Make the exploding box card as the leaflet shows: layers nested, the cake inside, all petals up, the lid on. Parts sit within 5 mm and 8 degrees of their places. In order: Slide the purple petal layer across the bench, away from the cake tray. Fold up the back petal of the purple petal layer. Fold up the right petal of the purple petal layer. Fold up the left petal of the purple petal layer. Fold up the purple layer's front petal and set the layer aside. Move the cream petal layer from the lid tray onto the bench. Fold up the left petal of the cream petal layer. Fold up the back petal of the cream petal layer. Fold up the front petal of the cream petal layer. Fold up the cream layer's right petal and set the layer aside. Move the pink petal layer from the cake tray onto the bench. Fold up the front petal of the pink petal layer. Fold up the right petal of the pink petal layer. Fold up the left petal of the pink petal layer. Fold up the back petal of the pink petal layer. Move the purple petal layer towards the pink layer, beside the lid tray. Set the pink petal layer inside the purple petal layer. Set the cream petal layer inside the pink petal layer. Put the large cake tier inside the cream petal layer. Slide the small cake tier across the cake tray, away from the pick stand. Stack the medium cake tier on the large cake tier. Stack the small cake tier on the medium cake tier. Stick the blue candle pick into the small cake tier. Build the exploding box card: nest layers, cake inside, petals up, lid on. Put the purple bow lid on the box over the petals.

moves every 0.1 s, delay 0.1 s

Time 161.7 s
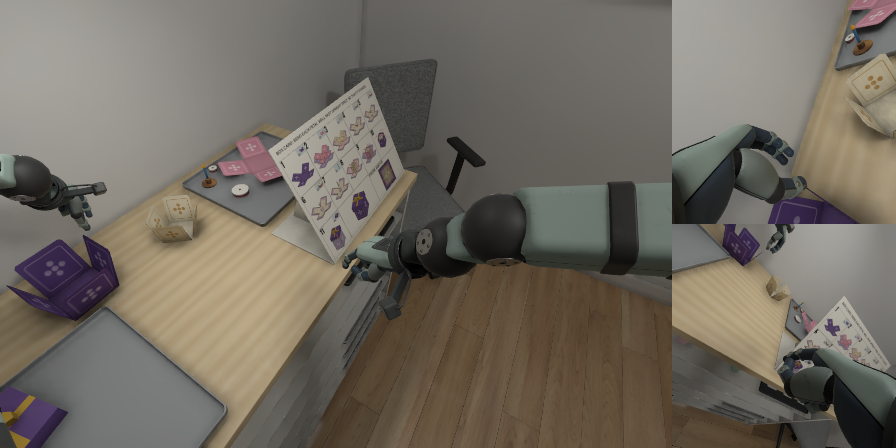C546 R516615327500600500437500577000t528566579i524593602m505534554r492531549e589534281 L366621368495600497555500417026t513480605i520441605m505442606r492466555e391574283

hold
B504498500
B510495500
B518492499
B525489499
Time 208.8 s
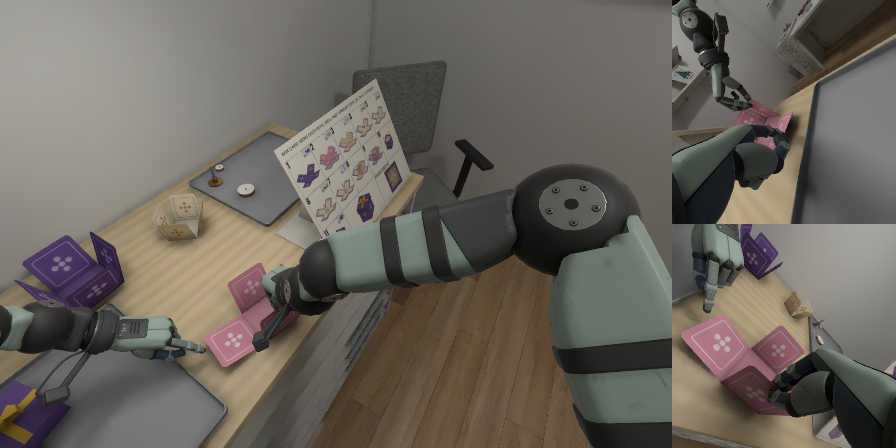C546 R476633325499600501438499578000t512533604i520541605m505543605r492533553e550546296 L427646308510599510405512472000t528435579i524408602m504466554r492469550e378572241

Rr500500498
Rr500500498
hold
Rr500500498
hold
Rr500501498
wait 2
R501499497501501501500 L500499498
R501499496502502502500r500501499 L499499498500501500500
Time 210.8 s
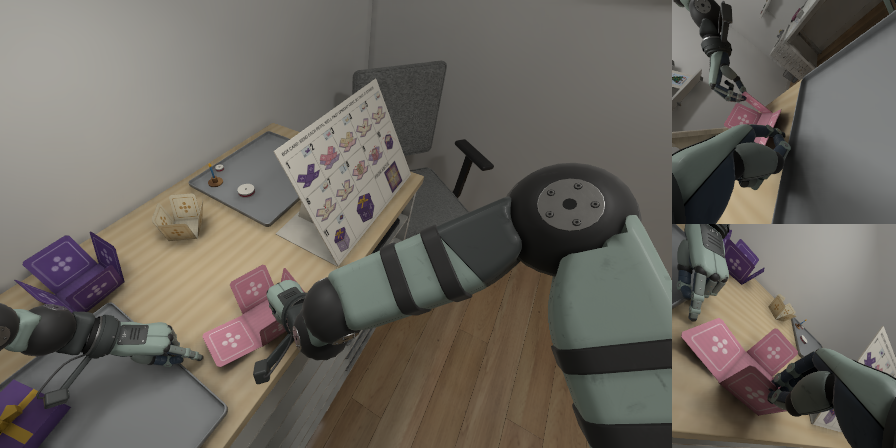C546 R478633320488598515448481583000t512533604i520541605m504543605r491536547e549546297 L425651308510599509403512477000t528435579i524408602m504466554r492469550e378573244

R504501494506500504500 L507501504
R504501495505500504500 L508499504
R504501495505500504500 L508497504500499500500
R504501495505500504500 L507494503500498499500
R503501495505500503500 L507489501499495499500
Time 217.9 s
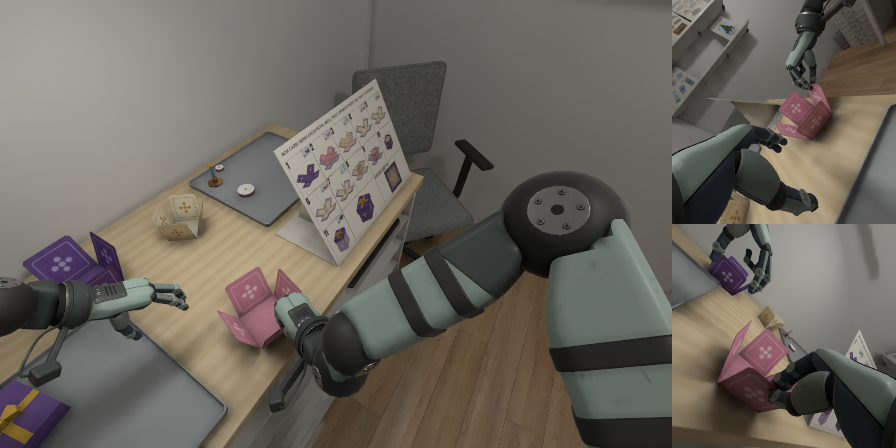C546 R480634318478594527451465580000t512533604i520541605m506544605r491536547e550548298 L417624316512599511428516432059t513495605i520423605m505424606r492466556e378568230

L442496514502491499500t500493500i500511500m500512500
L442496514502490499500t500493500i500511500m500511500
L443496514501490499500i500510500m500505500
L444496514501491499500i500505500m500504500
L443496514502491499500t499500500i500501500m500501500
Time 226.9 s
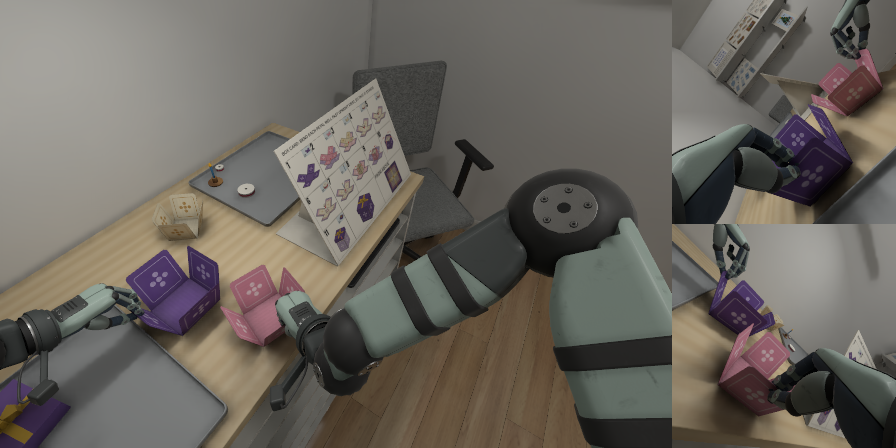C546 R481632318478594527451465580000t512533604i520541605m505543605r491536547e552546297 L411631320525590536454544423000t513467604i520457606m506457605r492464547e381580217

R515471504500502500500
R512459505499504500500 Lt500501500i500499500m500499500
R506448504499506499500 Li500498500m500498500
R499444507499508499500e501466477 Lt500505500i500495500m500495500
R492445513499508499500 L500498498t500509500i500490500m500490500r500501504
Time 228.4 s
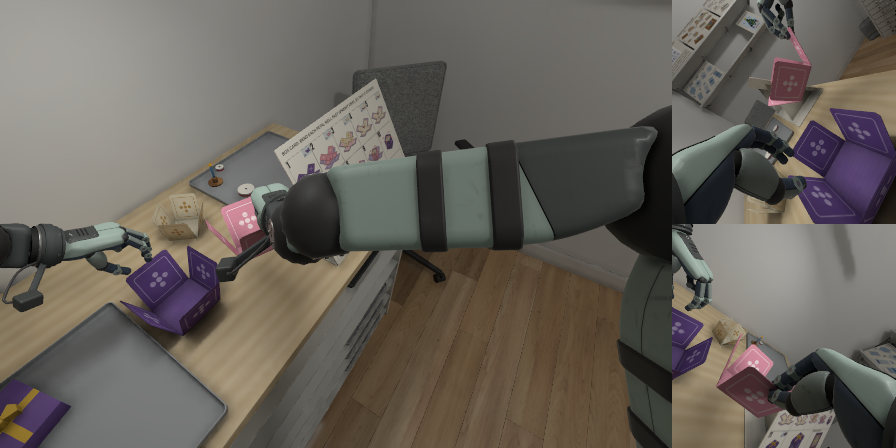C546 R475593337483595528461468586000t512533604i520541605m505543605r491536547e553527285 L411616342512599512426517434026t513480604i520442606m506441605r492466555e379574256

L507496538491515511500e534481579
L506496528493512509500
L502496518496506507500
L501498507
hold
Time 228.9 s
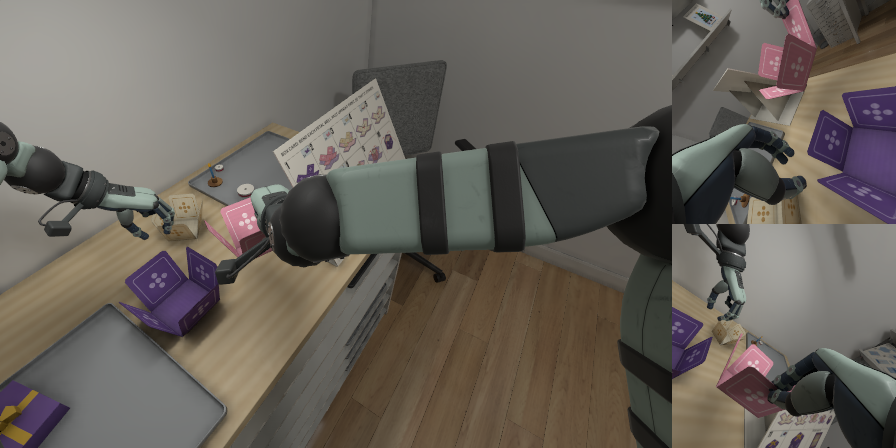C546 R474593337483595528461468586000t512533604i520541605m505543605r491536547e552527284 L412615355500600500415500447026t513480604i520442606m506441605r492466555e392566283

hold
hold
hold
hold
R502500500 L503500499500501500500
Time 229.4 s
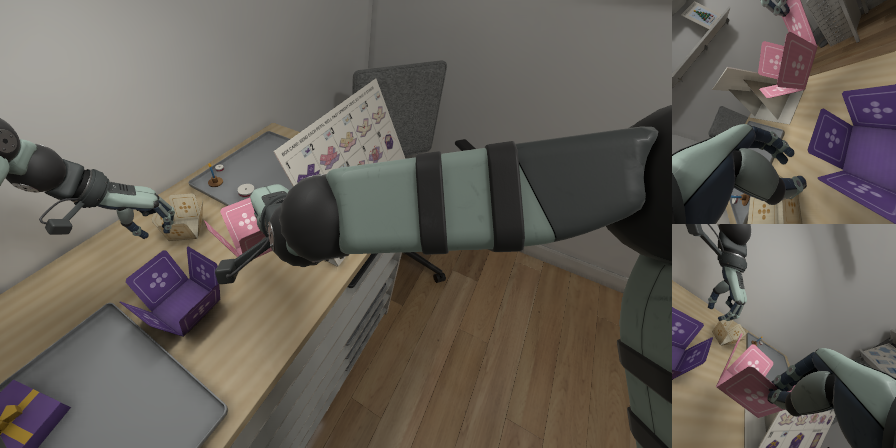C546 R475593337483595528461468586000t512533604i520541605m505543605r491536547e553527285 L412615356500600500415500447026t513480604i520442606m506441605r492466555e392566283

hold
hold
hold
Rt503512495i499496498 B500500501
B502498508
B506495522
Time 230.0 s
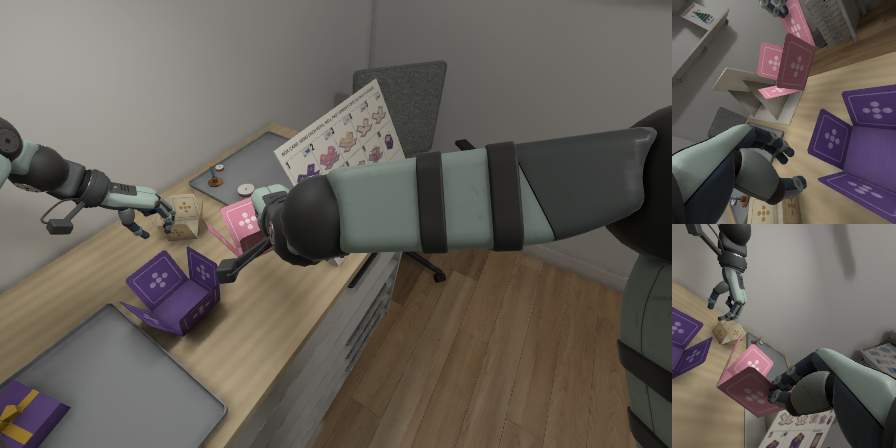C546 R475593337483595528461468586000t512533604i520540605m505543605r491536547e553527285 L412615356500600500415500448026t513480604i520442606m506441605r492466555e392566283

B511492538
B515489552
B518486563
B520485570
B521485573
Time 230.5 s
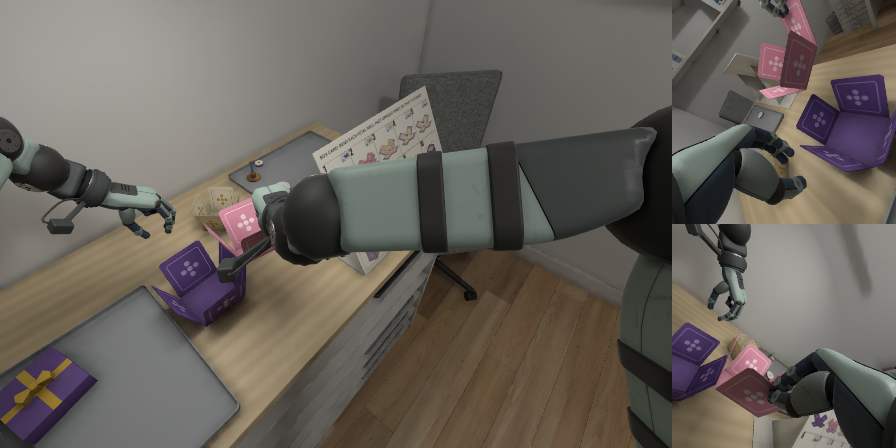C546 R475593337483595528461468586000t512533604i520540605m505543605r491536547e553527285 L412615356500600500415500448026t513480604i520442606m506441605r492466555e392566283

B521485573
B519485569
B517487561
B514490550
B510493535
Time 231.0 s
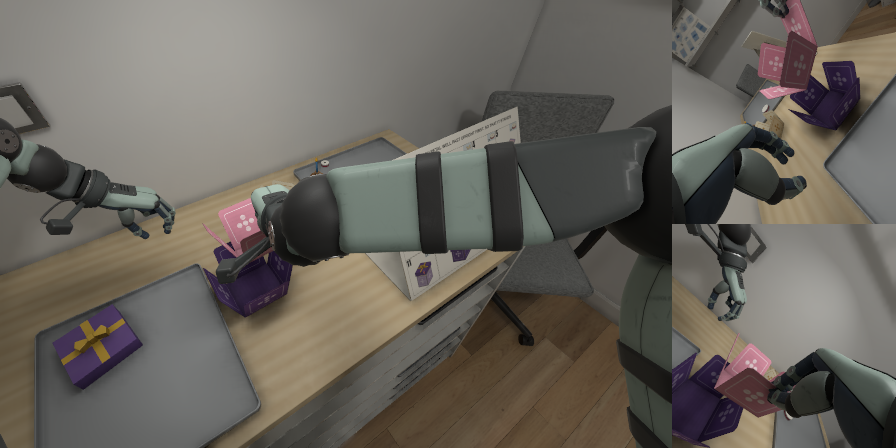C546 R475593337483595528461468586000t512533604i520540605m505543605r491536547e553527283 L412615355500600500415500448026t513480604i520442606m506441605r492466555e392566284

R501499498 B505496520
hold
hold
hold
hold
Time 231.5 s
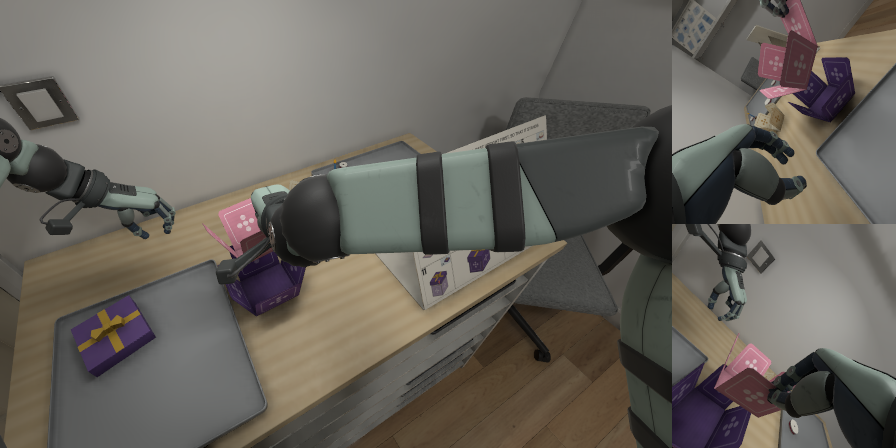C546 R475593337483595528461468586000t512533604i520540605m505543605r491536547e553527285 L412615356500600500415500448026t513480604i520442606m506441605r492466555e392566283

hold
R502506497503500502500
R503512493506501505500
R505521490510501507500
R506528489512502509500
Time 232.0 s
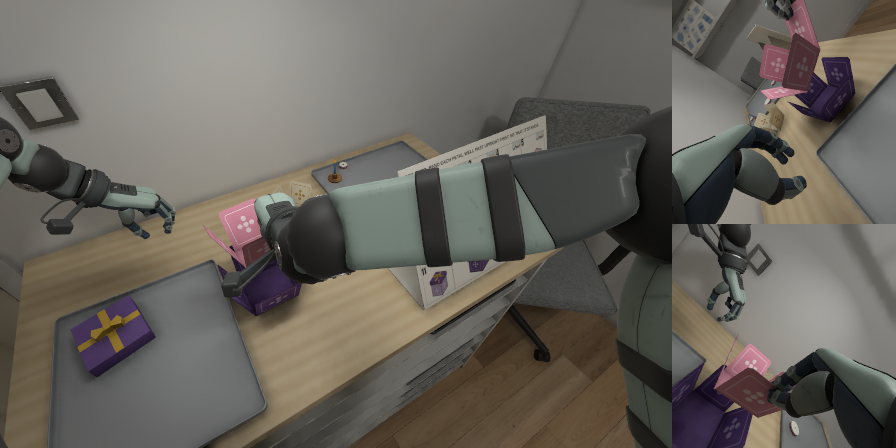C546 R476597335478591535464459584000t512533604i520540605m505543605r491536547e553529286 L412615356500600500415500448026t513480604i520442606m506441605r492466555e392566283

R506532488514502510500
R505531488513501510500
R503531490509501508500i499498499m499495497
R501530495
R498530501497501498500
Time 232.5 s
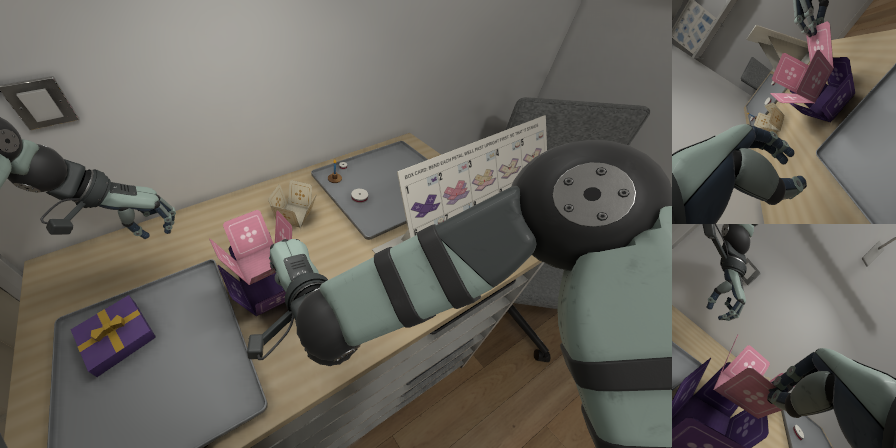C546 R477615332468580550474441577000t512533604i519540605m505543605r491536547e544540293 L412615356500600500415500448026t513480604i520442606m506441605r492466555e392566283

R497528506491501494500
R496525508487500492500
R495523508486500492500m500496498
R495520507487500492500
R496517507488500493500
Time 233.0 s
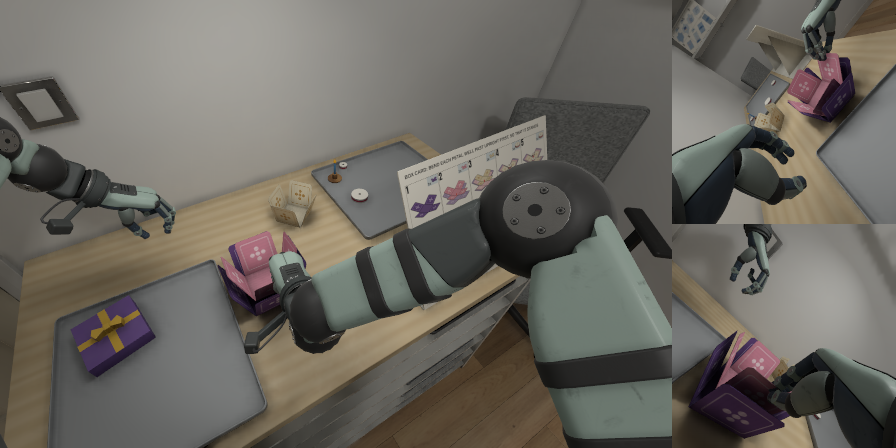C546 R475628335479592533468461586000t512533604i519540605m505543605r491536547e541544294 L412615356500600500415500448026t513480604i520442606m506441605r492466555e392566283

R496513507488500493500
R497510506489500494500
R498506503492500495500
R499503501495500497500
R500501500
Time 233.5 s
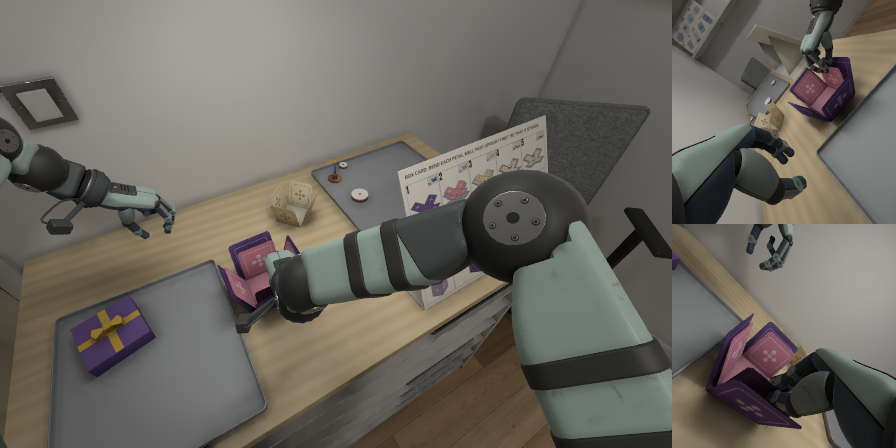C546 R473633337488598518465479591000t512533604i519540605m505543605r491536547e539546294 L412615356500600500415500448026t513480604i520442606m506441605r492466555e392566283

hold
R501500499
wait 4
R500500498t502512496
hold
hold
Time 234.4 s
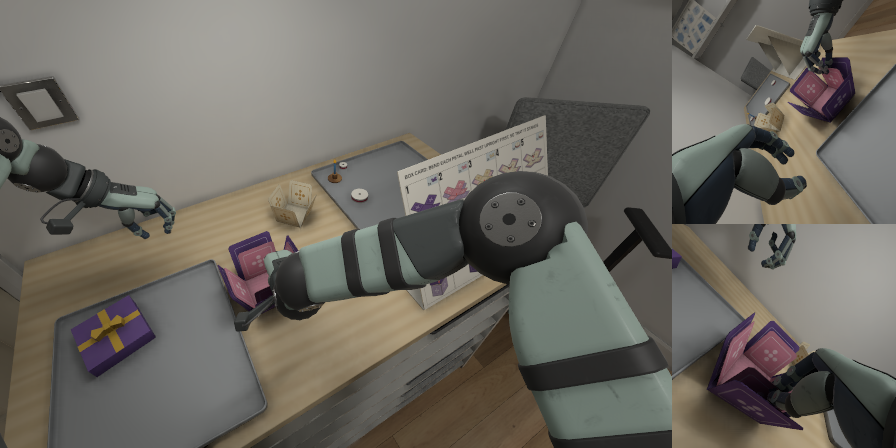C546 R473633337489598517465480591000t512533604i519540605m505543605r491536547e539546294 L412615356500600500415500448026t513480604i520442606m506441605r492466555e392566283

hold
R500498499
R500497499500499500500
R500498499500498500500
R501499500500498500500
R501500499
R501501499
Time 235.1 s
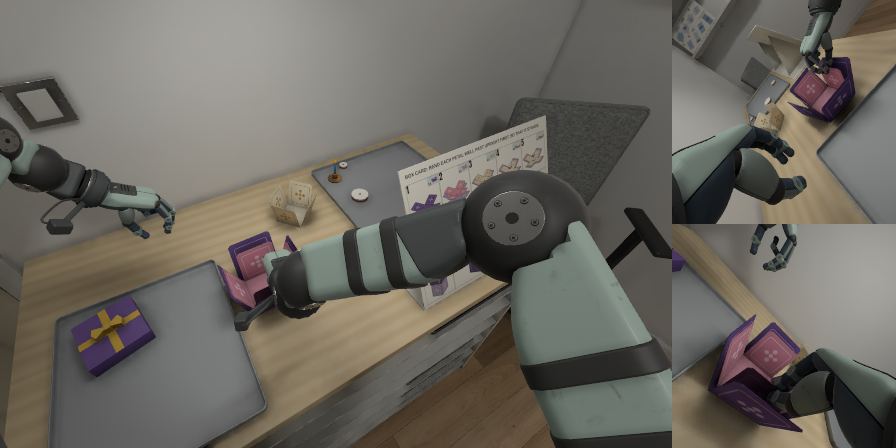C546 R473633338488598517462480591000t512533604i519541605m505543605r491536547e540546294 L412615356500600500415500448026t513480604i520442606m506441605r492466555e392566283

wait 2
R501500499
hold
Rt502509497i500498499m500497498
Rt500503499i500499500m500499500
Rt500499500i500501500m500501500
hold
Rt500499500m500501500
Ri500502501m500502500
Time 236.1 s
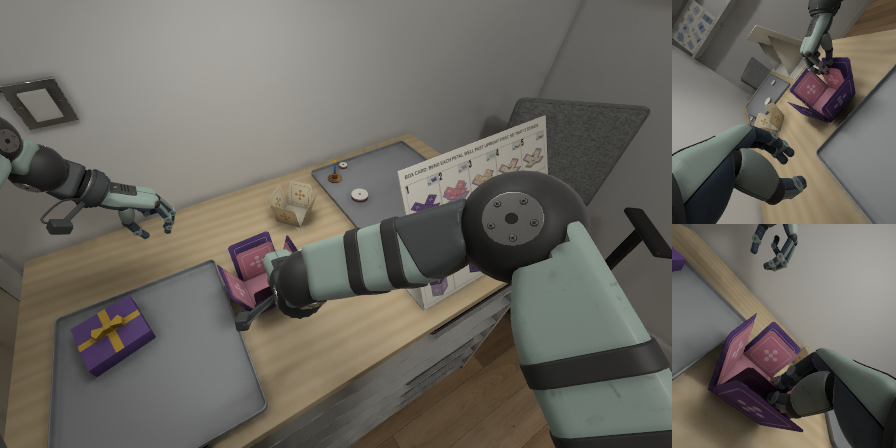C546 R473633338488598517463480591000t512530605i519540605m505544605r491536547e540546294 L412615356500600500415500448026t513480604i520442606m506441605r492466555e392566283

Rt500498500i500506501m500503500
Rt501494499i500512500m500507500r500499502
Rt501493499i500511499m500507500r501498505
Rt501496500i501510499r501498506
Rt500499500i501505500r500498505
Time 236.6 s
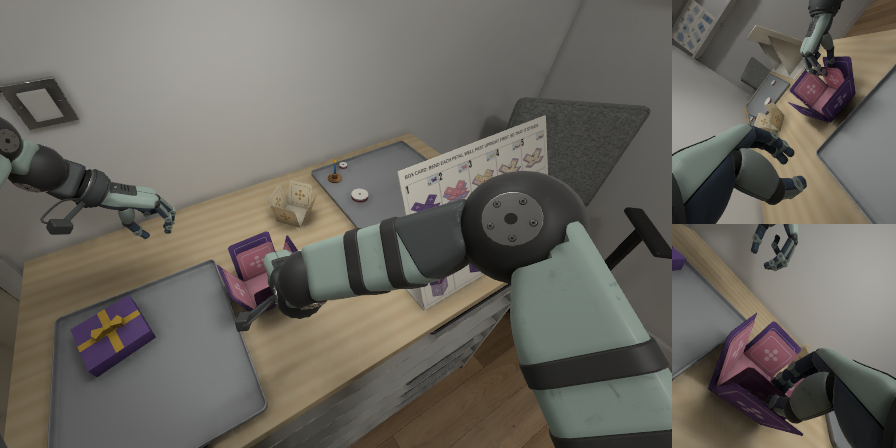C546 R473633338488598517462480591015t512524604i519551605m505552605r492534551e540546294 L412615356500600500415500448026t513480604i520442606m506441605r492466555e392566283

Rt500502501r500500504
Rr500500503
hold
hold
hold
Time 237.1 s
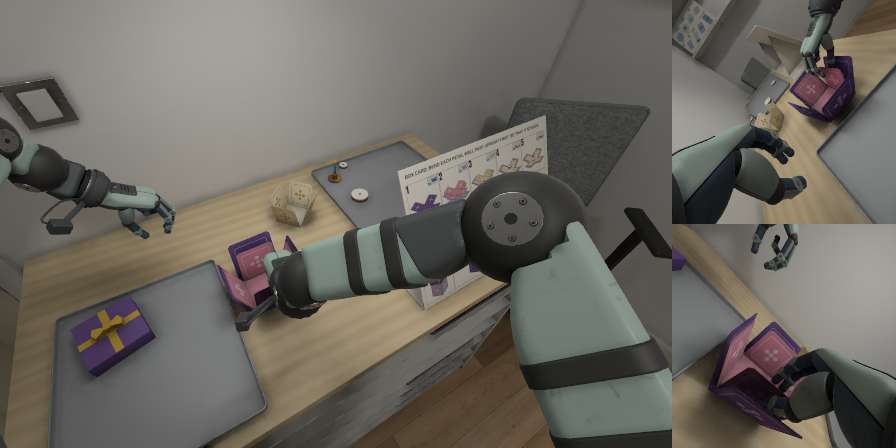C546 R473633338488598517462480591014t512526605i520553605m505553605r492534555e540546294 L412615356500600500415500448026t513480604i520442606m506441605r492466555e392566283

R501497498 L508500503501497500500
R501493498 L518502509502494499500
R502487498 L530506517502489498500
R503483497500499500500 L540508524503485497500
R508480496e512489497 L546509529504483497500
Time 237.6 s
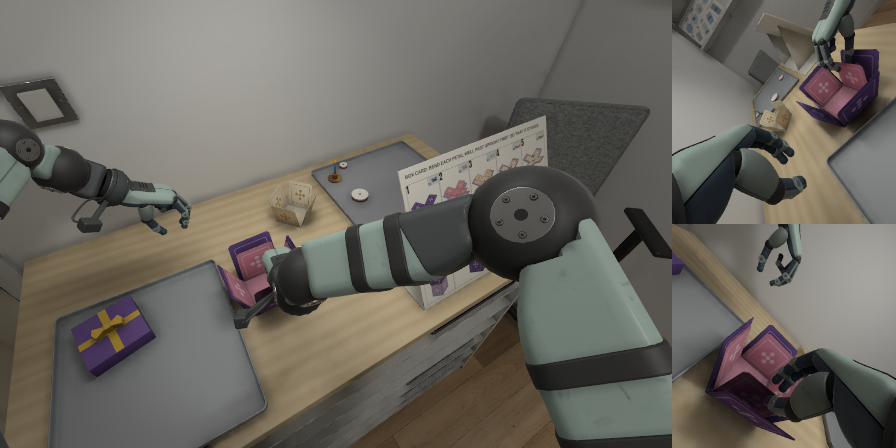C546 R473629337488598517462480590014t512526605i520553605m505553605r492534555e541543293 L423617363502600503423503436026t513480604i520442606m506441605r492466555e393569284

R516478495499498499500e519486497 L548509530505482496500
R530480493496497497500e531483496 L549510530505482496500
R543483491495496496500 L549510530505482496500
R552486489494495495500 L549510530504481497500
R555488489493494495500 L548509529504481497500
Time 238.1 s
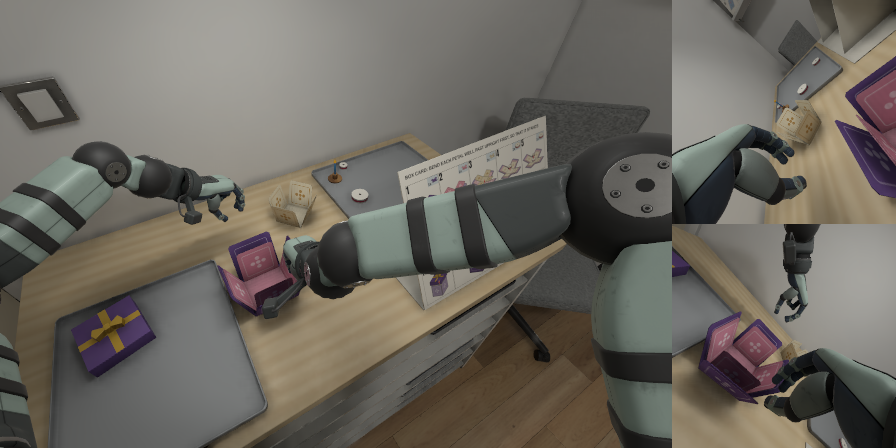C546 R492619333494599509455489589014t512526605i520553605m505553605r492534555e558534290 L449623382506599513451514414026t513480604i520442606m506441605r492466555e401575294

R554489489493494495500 L546509529505482497500
R551490489493495495500 L544509528505483496500
R540492491495496496500 L534507521504487497500
R527494494497497498500 L523504514502491498500
R513496496498498499500e514503496 L511502506
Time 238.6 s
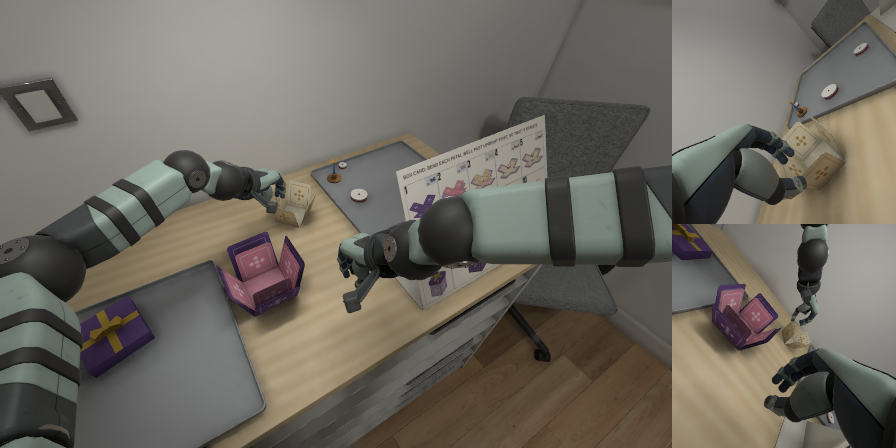C546 R512615330499600500448500585014t512526605i520553605m505553605r492534555e578530283 L466627394507598520473521406026t513480604i520442606m506441605r492466555e415578304

R504498498
L500500499501500500500
hold
L500499498
hold
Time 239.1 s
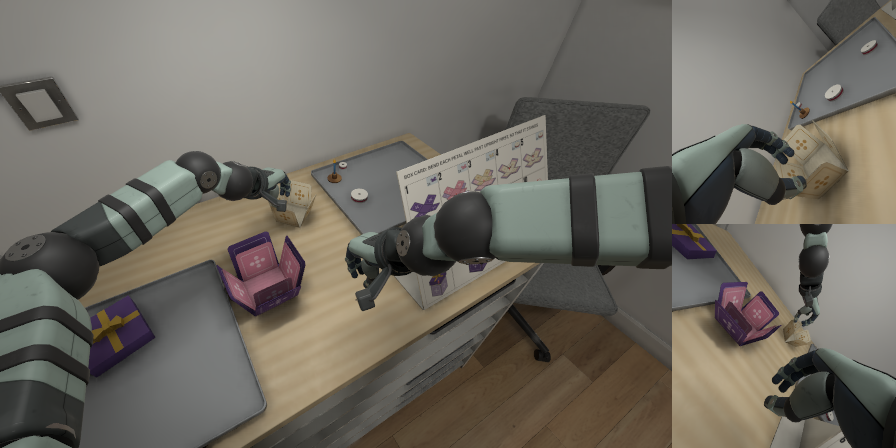C546 R513615329499600499447501585014t512526605i520553605m505553605r492534555e580530282 L466627394507598521473522406026t513480604i520442606m506441605r492466555e416578305

Lt500498500i500503500m500501500
L500501498t500495500i500506500m500505500
L500505498
L499509497500499500500t500496500i500506500m500505500
L499511497t500497500i500506500m500505500
L500512498t500497500i500506500m500505500
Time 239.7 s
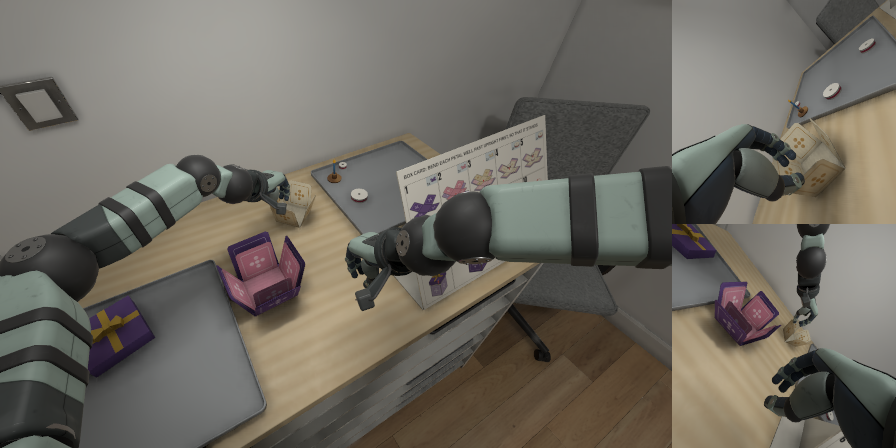C546 R513615330499600499447501585014t512526605i520553605m505553605r492534555e580530282 L466630394507598521474522406015t513475604i520448606m506446605r492466555e415580304

L501512499500500501500t500496500i500507499m500505500
L501510500t500496500i500507499m500505500
L501507500t500496500m500505500
L501503500t499496500m500505500
Lt499496500m500505500
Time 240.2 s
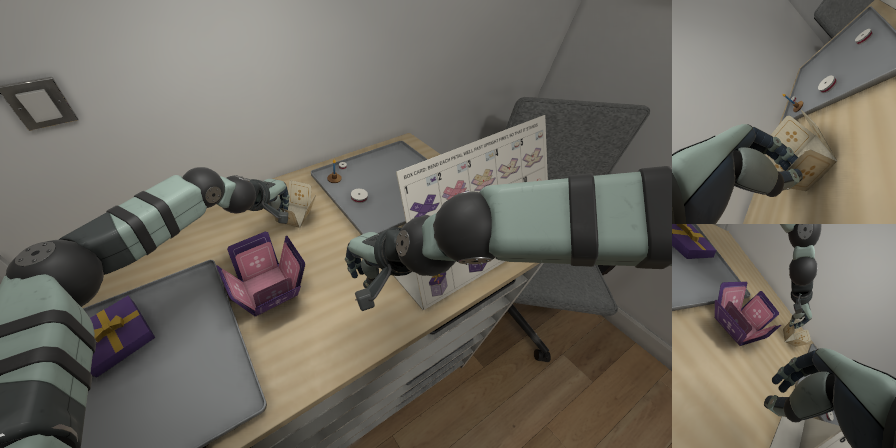C546 R513615330499600499447501585014t512526605i520553605m505553605r492534555e580530282 L466636394506598520474521406002t513470604i520457605m506454605r492466555e416582305

Lt500496500
Lt501497499i499501500m499501499
Lt501493497i499503499m499503498r500500499
Lt501490496i498505498m499504497r500500497
hold
